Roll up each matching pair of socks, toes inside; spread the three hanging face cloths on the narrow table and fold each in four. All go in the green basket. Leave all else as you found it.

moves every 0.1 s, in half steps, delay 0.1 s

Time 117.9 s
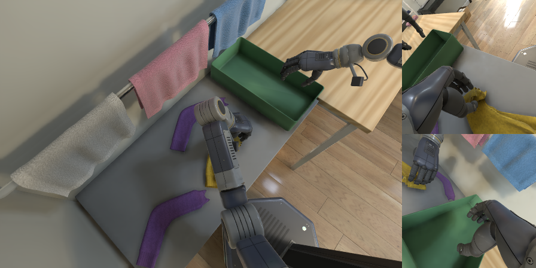C566 R578658370475597507407474525064t515507624i521586625m504586625r487587622l473589609e673599313 L527680323494599490407491464031t515476624i521430626m504430626r488431622l472428609e520648251

L514512503494500516500t500504500i500496500m500497500r500495500l500495500
L514514503489500527500t500503500
L512514504490500531500t500504500i500496500m500497500r500497500l500497500
L510512500490500531500r500498500l500498500
L507510500489500530500m500498500r500498500
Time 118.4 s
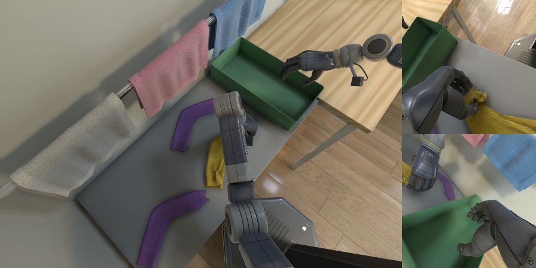C566 R578658370475597507407474525064t515507624i521586625m504586625r487587622l473589609e673599313 L530683324471594481412466466041t515481624i521425626m504425626r487425622l472423610e523645255

L504506499491500526500t500498500i500502500m500502500r500502500l500502500
L503504498494500519500t500498500r500502500
L501502497496500512500t500495500i500505500m500505500r500504500
L501502497498500511500t500495499i500503499m500502499r500507500l500507500
L499502498498500511500t501490498i500506499m500503499r500507500
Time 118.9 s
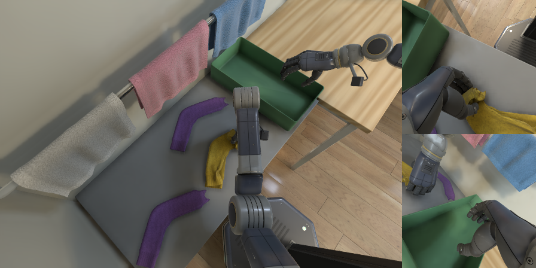C566 R578658370475597507407474525064t515507624i521586625m504586625r487587622l473589609e673599313 L530685324455586475420449469033t515477624i521429626m504429625r488429622l472426610e525643258

L499500498497500509500t501487497i499507498m500504499r500506500l500507500
L498500497497500509500
L497500495497500509500t500493499i500504500r500502500
L497500495497500507500t500496500i500503500m500502500r500502500l500502500
L498500497498500504500t500497500i500503500m500502500r500502500l500502500
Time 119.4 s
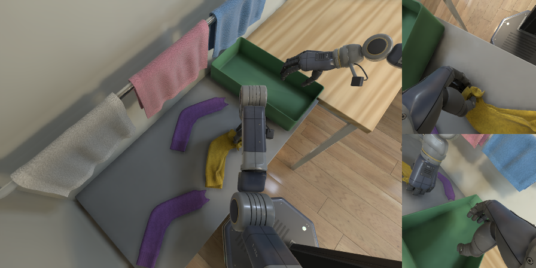C566 R578658370475597507407474525064t515507624i521586625m504586625r487587622l473589609e673599313 L529685324448581473424442470014t516464622i521436624m504433624r488435622l472433610e526641259

L498500497498500504500t500496500i500504500m500503500r500503500l500504500
Lt500497499i500504499m500503499r500503500
Lt500496499m500503499r500504500l501503500
Lt500499500i500502500m500503500l501503500
Lt500501501i500500501m500501501
